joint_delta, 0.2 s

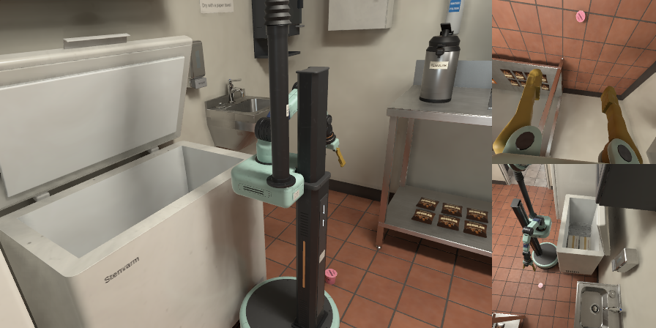R joints 98 56 87 0 16 0, 0 -414 740, -5 -34 -94, 99 -14 0, 100. Torso joints 640. Camera -527 929 1356, 55 -73 -40, -81 -58 -6

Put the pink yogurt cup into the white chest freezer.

R500494502499504501500 T477
